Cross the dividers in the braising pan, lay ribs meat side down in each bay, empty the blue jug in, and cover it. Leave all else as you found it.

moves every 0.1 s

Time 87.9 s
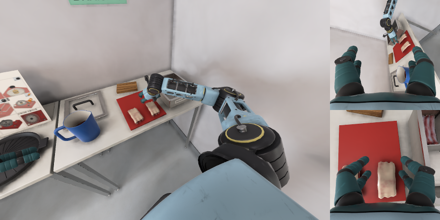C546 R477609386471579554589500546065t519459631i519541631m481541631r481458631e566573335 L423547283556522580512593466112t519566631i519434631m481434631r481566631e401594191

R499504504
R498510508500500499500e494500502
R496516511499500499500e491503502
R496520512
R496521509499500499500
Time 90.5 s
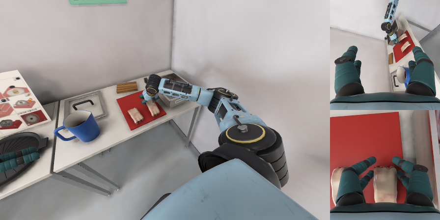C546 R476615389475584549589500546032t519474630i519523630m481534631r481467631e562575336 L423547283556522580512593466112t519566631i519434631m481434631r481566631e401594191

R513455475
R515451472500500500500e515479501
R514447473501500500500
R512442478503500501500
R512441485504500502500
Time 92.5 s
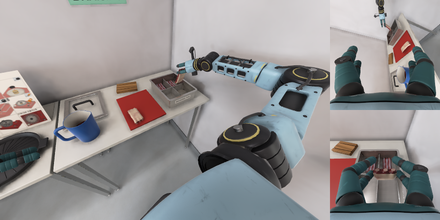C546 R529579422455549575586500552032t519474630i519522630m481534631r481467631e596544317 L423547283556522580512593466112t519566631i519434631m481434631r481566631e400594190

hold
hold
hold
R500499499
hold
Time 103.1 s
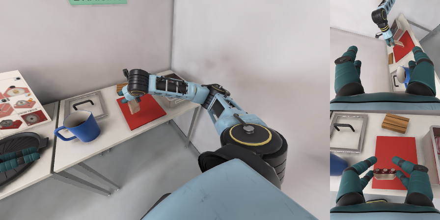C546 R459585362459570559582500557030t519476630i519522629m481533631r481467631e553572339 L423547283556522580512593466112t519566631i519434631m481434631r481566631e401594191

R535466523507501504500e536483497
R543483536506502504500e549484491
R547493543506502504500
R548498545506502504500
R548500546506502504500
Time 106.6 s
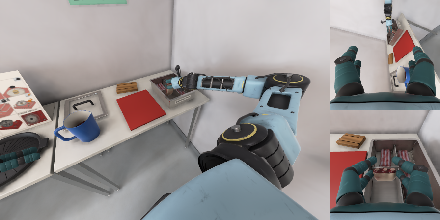C546 R511599410455547576586500552030t519476630i519522629m481533631r481467631e593550322 L423547283556522580512593466112t519566631i519434631m481434631r481566631e401594190

R503521493496500498500
R506514489493500496500
R507511488488501493500
R505510491484501490500
R503511493482500489500
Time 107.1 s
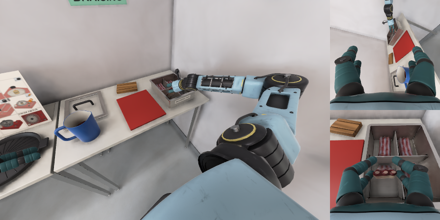C546 R513605407460562568586499551030t519476630i519522629m481534631r481467631e593551322 L422547283556522580512593466112t519566631i519434631m481434631r481566631e400594191

R503511493481499489500
R503510492481499489500
R503510493481500489500
R502513494481500489500
R501514495481500489500
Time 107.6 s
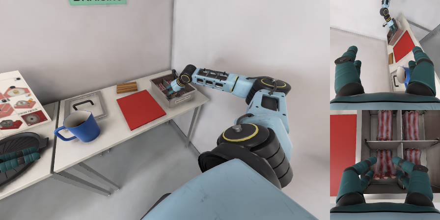C546 R515611404472584547586500551030t519476630i519522629m481534631r481467631e588557326 L423547283556522580512593466112t519566631i519434631m481434631r481566631e400594191

R501515496482500489500
R500514497484500490500
R500511497487500492500e478511513
R500508497490500494500e482507510
hold
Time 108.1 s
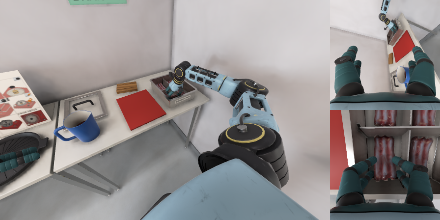C546 R515616402482594529586500552030t519476630i519522629m481534631r481467631e579563332 L423547283556522580512593466112t519566631i519434631m481434631r481566631e401594190

hold
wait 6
R500498498t500499500i500501500m500492499r500507499
Rt500492501i500508501m500498500r500501500
Rt500486501i500516502m500505500r500495500
R500496499t500485500i500517501m500507500r500493500
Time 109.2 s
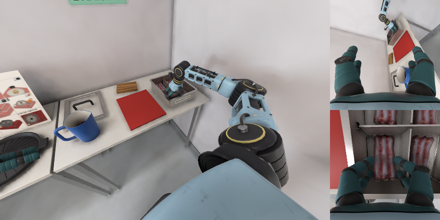C546 R515617402484595527586500551038t519471631i519526630m481534631r481466631e578564332 L423547283556522580512593466112t519566631i519434631m481434631r481566631e401594190

R500490499t500490500m500507500r500493500
R500483499i500506500r500496500
R500471499m500502500
R500461499
R500455499
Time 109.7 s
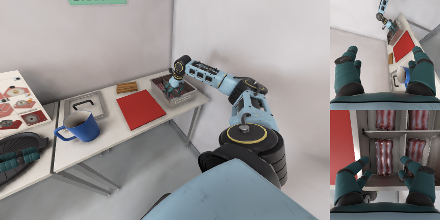C546 R515608402484595527586500551065t519459631i519541631m481541631r481459631e578562333 L423547283556522580512593466112t519566631i519434631m481434631r481566631e401594190

R500455498
R500463498
R500473499
R500485499
R500492499
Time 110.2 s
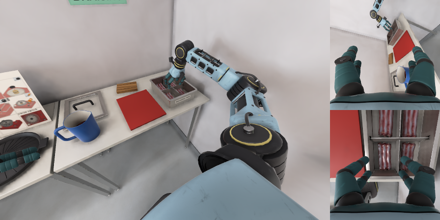C546 R515593402484595527586500552065t519459631i519541631m481541631r481459631e576560334 L423547283556522580512593466112t519566631i519434631m481434631r481566631e401594191

hold
hold
hold
R494500493501499501500t500494500i500506500m500506500r500494500
R487500485503498503500t500482500i500518500m500518500r500482500
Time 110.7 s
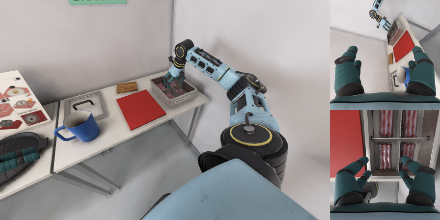C546 R514593401483595527585500552072t519455631i519544631m481544631r481456631e576560334 L423547283556522580512593466112t519566631i519434631m481434631r481566631e401594190

R477500474506497505500t500478500i500524500m500523500r500476500
R469500465508496507500m500519500
R462501458509495509500t500491499
R458501454509494510500
R456501453510493510500
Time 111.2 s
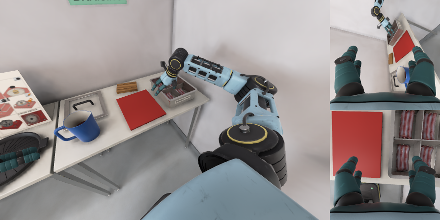C546 R499593386471588538582502558112t519434631i519566631m481566631r481434631e582559331 L423547283556522580512593466112t519566631i519434631m481434631r481566631e400594191

R456501453510493510500
R456501452510493511500
R456501452509493511500
R456501452510493511500e487510506
R456502453510493510500
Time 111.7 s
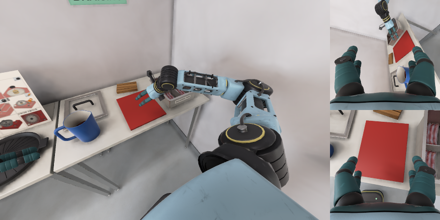C546 R480594366455576547575504566112t519434631i519566631m481566631r481434631e581561331 L423547283556522580512593466112t519566631i519434631m481434631r481566631e400593191

R456501453510493510500
R456501453510493510500
R457501453510494511500
R457501453510494511500
R457501454510494511500
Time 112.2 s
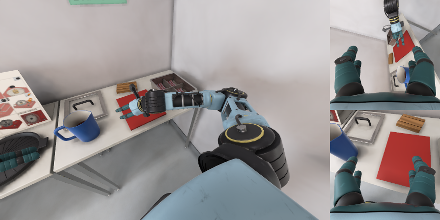C546 R460594346440560553568504573112t519434631i519566631m481566631r481434631e568572335 L423547283556522580512593466112t519566631i519434631m481434631r481566631e400593191

R457501454511493510500e457532500
R456502454511493510500e455536494
R456501453511493510500e454545484
R457502454510494511500e455549475
R458503456510494510500e460548468
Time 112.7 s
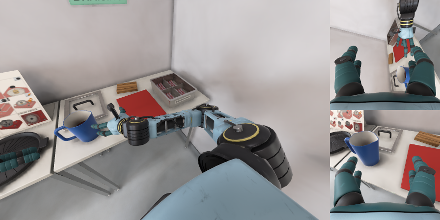C546 R440595327427542554560502580112t519434631i519566631m481566631r481434631e548590331 L423547283556522580512593466112t519566631i519434631m481434631r481566631e401594191

R460512465509495509500e468538470
R464521475507496507500e477530471
R474525489505497505500e489523476
R484523498e497516483
R493515503
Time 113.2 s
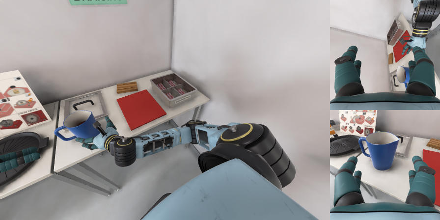C546 R427603319422531554557500583112t519434631i519566631m481566631r481434631e539603319 L423547283556522580512593466112t519566631i519434631m481434631r481566631e401594191

hold
R501502501
hold
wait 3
R502500501
hold
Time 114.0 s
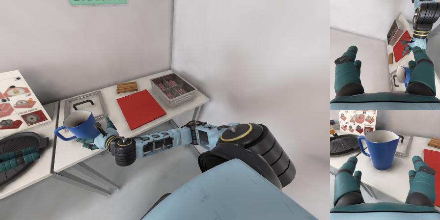C546 R427604320421531553556500583112t519434631i519566631m481566631r481434631e539604319 L423547283556522580512593466112t519566631i519434631m481434631r481566631e401594191

hold
hold
R499496495500503500500 L497493496503499499500
R496492489500507500500 L493486491506497498500
R491486479500513500500 L486475484511495497500
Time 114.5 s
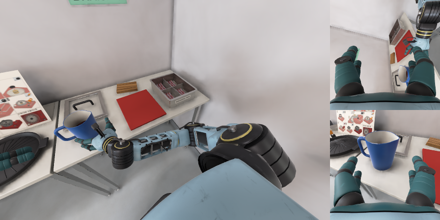C546 R426603318424531557560500580112t519434631i519566631m481566631r481434631e537605317 L421544281555518582514594470112t519566631i519434631m481434631r481566631e401594190

R487483473500518500500 L481467478515493496500
R483488473500520500500 L476461474518492494500
R481497478500519500500 L475458472520492494500
R484508488500513500500e470504467 L475458474520492494500
R489514498500507500500e488505479 L478460476519492494500
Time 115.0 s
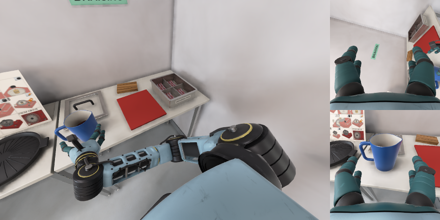C546 R420600310440531574578500563112t519434631i519566631m481566631r481434631e517608303 L411529272546493588523597495112t519566631i519434631m481434631r481566631e405598190

R496513503 L483467481515494495500
L489476486511496497500
L494486492506497498500
R501500500
hold
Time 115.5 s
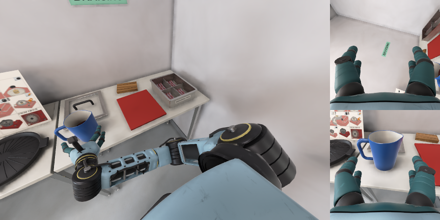C546 R418604310442531575579499561112t519434631i519566631m481566631r481434631e517609300 L405519266539478589528595512112t519566631i519434631m481434631r481566631e406599191

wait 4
L503499501
hold
L503499501
hold
hold
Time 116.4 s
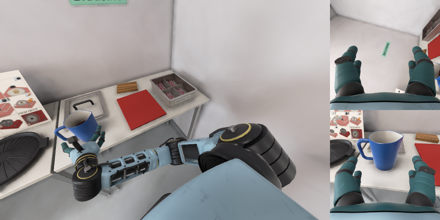C546 R418604310442531575579500561112t519434631i519566631m481566631r481434631e517609300 L405519266539478589528595512112t519566631i519434631m481434631r481566631e406599191

R496502507
R490505515500500501500
R482509526500499501500
R476512532
R473514537e491494502
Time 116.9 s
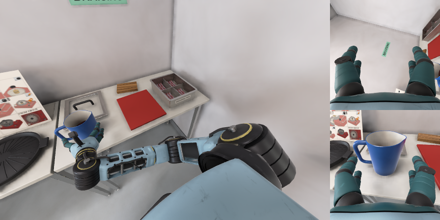C546 R412607318441531575579500562112t519434631i519566631m481566631r481434631e515608301 L405519266539478589528595512112t519566631i519434631m481434631r481566631e406599191

R473514537e489494500
R477513533500498501500e489493501
R480511527
R484508522e490494498
R488506518e490497493
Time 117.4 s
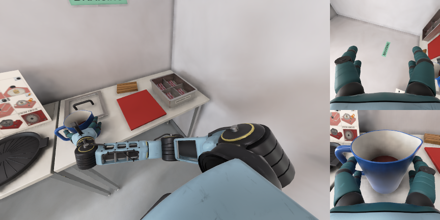C546 R402612331440531574578500563112t519434631i519566631m481566631r481434631e510605301 L406519266539478589528595512112t519566631i519434631m481434631r481566631e406599191

R493504511e493499493
R498502505500500500500
Rt500500501
hold
Rt500501501
Ri500494500m500494500r500506500
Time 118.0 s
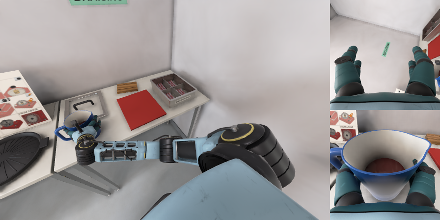C546 R400613334440531574578500563112t519432631i519566631m481566631r481434631e509605300 L406519266539478589528595512112t519566631i519434631m481434631r481566631e406599191

R501500502i500488500m500488500r500512500
R501500502500500499500i500489500r500511500
R500500502t500508502i500495502m500496502r500505502
R500500502t500519505i500480505m500482505r500521505
Rt500528505i500462504m500464504r500538504
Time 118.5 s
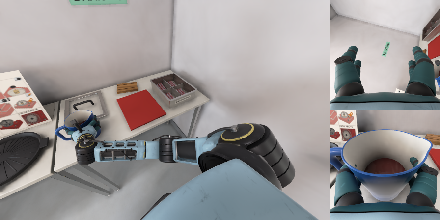C546 R399614335440531574578500563107t519437632i519561631m481559632r481441632e508605300 L406519266539478589528595512112t519566631i519434631m481434631r481566631e406599191

R500501502t500527504i500455501m500457501r500543501
R500501502i500455501
Ri500457501
R501501501
R501500501
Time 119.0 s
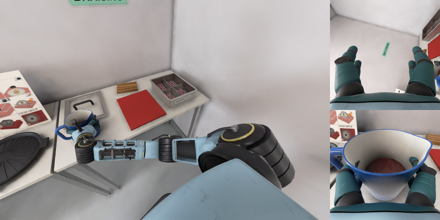C546 R399614335440531574578500563103t519440632i519560632m481558633r481443632e508604300 L406519266539478589528595512112t519566631i519434631m481434631r481566631e406599191

R501493501
R501483500
R501469500
R502456499
R503447498e490489507
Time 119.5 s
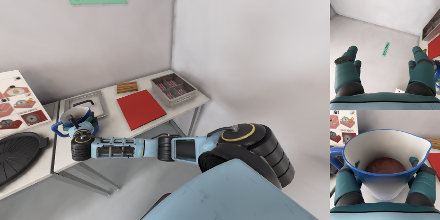C546 R399606335440532574578499563103t518440632i519560632m481558633r481443632e507603300 L406519266539478589528595512112t519566631i519434631m481434631r481566631e406599191

R504443500e489487509 L503499499
R510447506e494488512
R519453515500501501500e501492514
R530468524500502501500e513499517
R538482531i500456501e523506518
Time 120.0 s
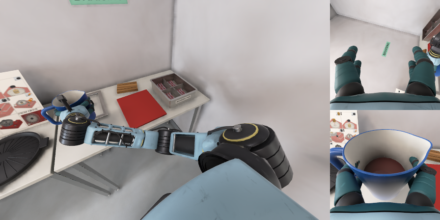C546 R403587339441532574578500563103t518440632i519560632m481558633r481443632e507600306 L406519266539478589528595512112t519566631i519434631m481434631r481566631e406599191

R543493534500503501500e530509518
R544497535e534509517
R544499536501503500500e535507517
R544499536e536506516
R544500536500503500500e536504514
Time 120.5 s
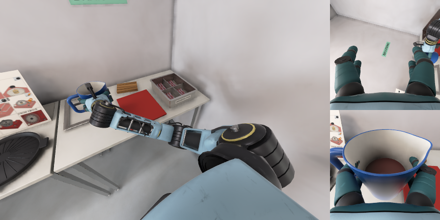C546 R422584355443531576580500560103t518440632i519560632m481558633r481443632e521603313 L406519266539478589528595512112t519566631i519434631m481434631r481566631e406599191

R544499535500503500500e536503513
R544499535500503500500e536501512
R544499535501503500500e536500511
R544498535e536498510
R544499535500503500500e536496509
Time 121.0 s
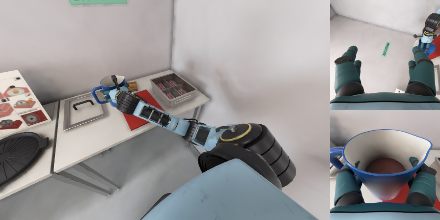C546 R440585371445531578582500558103t518440632i519560632m481558633r481443632e538604318 L406519266539478589528595512112t519566631i519434631m481434631r481566631e406599191

R544498535e536494509
R544498535500503500500e535493508
R543498535500503500500e535492506
R543498535501503500500t500523503i500455501e534490505
R543498534501503500500e533489504
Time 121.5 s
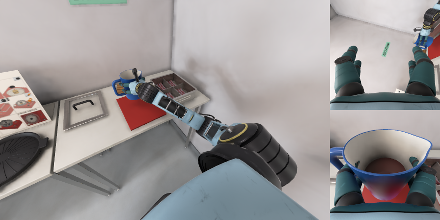C546 R459585387448531579583500555103t518440632i519560632m481558633r481443632e553601321 L406519266539478589528595512112t519566631i519434631m481434631r481566631e406599191

R544499534500503500500e532488503
R543498534500503501500e530487502
R543497534500503502500e528486502
R541495532498503505500
R537493528495503509500
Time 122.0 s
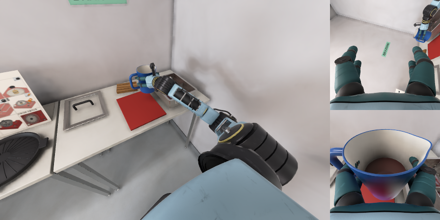C546 R477585402450531581585502552103t518440632i519560632m481558633r481443632e567595322 L406519266539478589528595512112t519566631i519434631m481434631r481566631e406599191

R528491521492502514500
R519490513490502517500
R510490506489501518500
R504489501490501518500e501501499
R501491499492500515500e500501499
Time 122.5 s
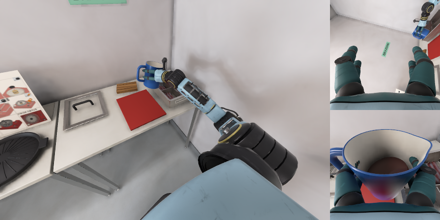C546 R485582409444530577582530548103t518440632i519560632m481558633r481443632e571594321 L406519266539478589528595512112t519566631i519434631m481434631r481566631e405599190

R501492498494500511500e499501499
hold
Rt501522504i499454501
hold
hold
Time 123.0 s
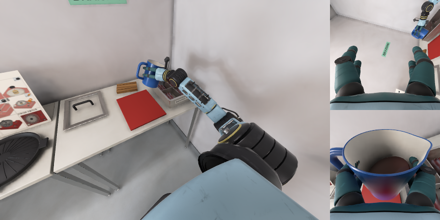C546 R485581409441529576579540546103t519440632i519560632m481558633r481443632e571594320 L406519266539478589528595512112t519566631i519434631m481434631r481566631e406599191

hold
R500497497500500501500
R499496496
hold
hold
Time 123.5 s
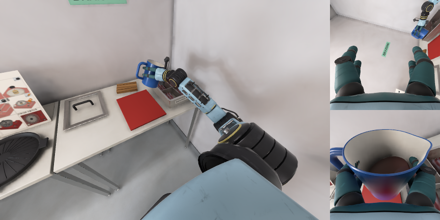C546 R484581408441528576579541546103t519440632i519560632m481558633r481443632e570595320 L406519266539478589528595512112t519566631i519434631m481434631r481566631e406599190

hold
hold
R501497497498499504500
R502496497496499508500
R503496498493499512500
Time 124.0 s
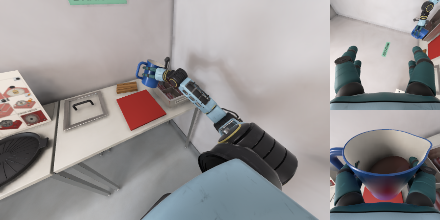C546 R484581408440528575578543546103t519440632i519560632m481558633r481443632e571595320 L406519266539478589528595512112t519566631i519434631m481434631r481566631e406599190

R504495500491500515500
R505496501490500516500
R506496501490500517500
R506498501491500516500i499453501
R505498500492501514500
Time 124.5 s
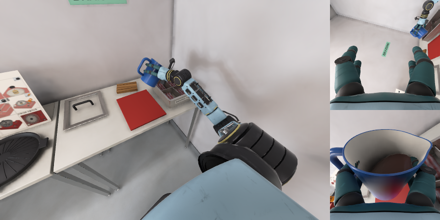C546 R486580409433523571564567538103t519440632i519560632m481558633r481443632e570598318 L406519266539478589528595512112t519566631i519434631m481434631r481566631e406599190

R505498501493501512500e500504497
R505499500494500511500t500528502i500455499m500457499r500543498
R505499500494500511500
R505500500494500510500
R504500501494500510500
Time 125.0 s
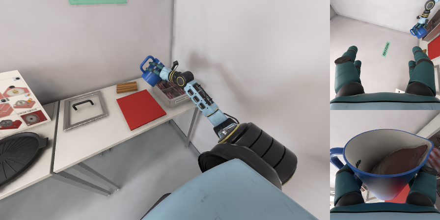C546 R488580410430519569551580531102t518442632i519561631m481559632r481444632e570599316 L406518266539478589528595512112t519566631i519434631m481434631r481566631e405599191

R504500501495500510500t500527501i500453499m500455498r500543497
R505501501495500510500
R506501501494500510500
R506502501494500510500t500527501i500452499m500454498r500544497
R506501501494501510500
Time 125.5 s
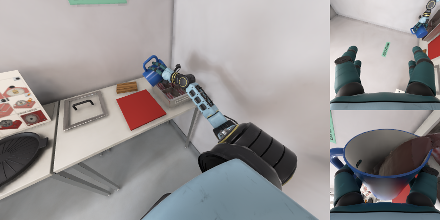C546 R490582411427514567539589523101t518443632i519561630m481559632r481444632e570601314 L406518266539478589528595512112t519566631i519434631m481434631r481566631e405599191

R505502501494501510500
R506502501494500510500
R506503501495500510500
R507503502495500510500e501501498
R507504502494500510500
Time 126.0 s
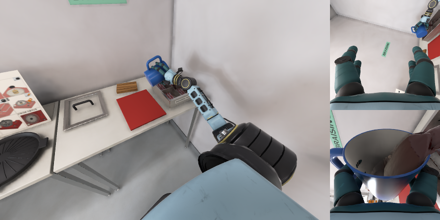C546 R492583413426509567526595516101t518443631i519561630m481559632r481444632e569603313 L406518266539478589528595512112t519566631i519434631m481434631r481566631e405599191

R507504502494500510500
R507504502494500510500
R507504503494500510500
R507505503494500510500
R507505503494500510500
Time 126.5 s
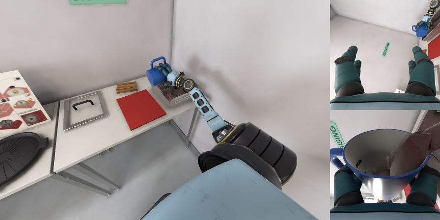C546 R495586415425504566510599506101t518443631i519561630m481559632r481444632e568604311 L406518266539478589528595512112t519566631i519434631m481434631r481566631e405599191

R508504502494500510500
R508503503494500510500
R509500503494500510500
R509496504494501511500t500528501i500451498m500453497r500545496
R510493505493501512500
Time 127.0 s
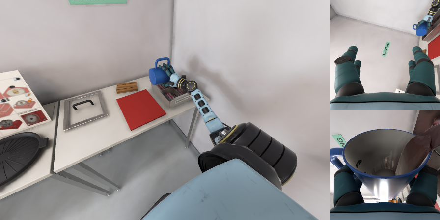C546 R499587417425498566495600497101t518443631i519561630m481559632r481444632e565606310 L405518266539478589528595512112t519566631i519434631m481434631r481566631e405599191

R510492505493500512500
R510493504493500512500
R509493503493500512500
R508494503493500512500
R507495503494500511500
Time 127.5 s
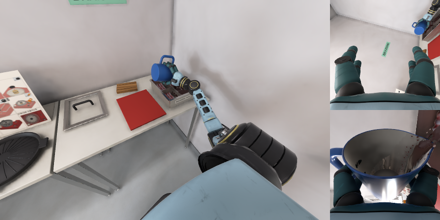C546 R503585419426492566476596486101t518443631i519560630m481559631r481444632e563607310 L405518266539478589528595512112t519566631i519434631m481434631r481566631e405599191

R506496503495500509500
R506496502495500508500
R505496501496500507500
R504496501497500506500
R503497500498500504500
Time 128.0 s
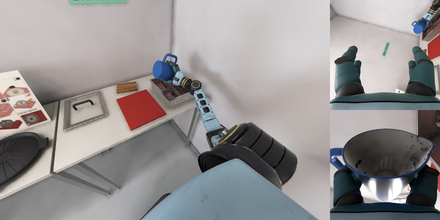C546 R505584420427488567466592479101t518443631i519560630m481559631r481444632e561607310 L405518266539478589528595512112t519566631i519434631m481434631r481566631e405599191

R502498500498500503500
R502498500498500503500
R502498500
R502497499499500503500
R502498499
